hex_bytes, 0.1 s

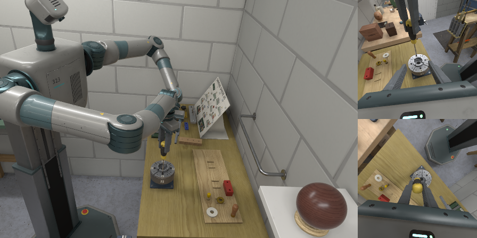R -1 787 961, 0 100 0, -66 0 75, 31. L 13 846 1095, -11 61 -78, -99 0 14, 75. Camera 1043, 5 54 84, 100 -8 0

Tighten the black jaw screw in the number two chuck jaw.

7FA7FC8167FF8007EAD598008008008008008006A8
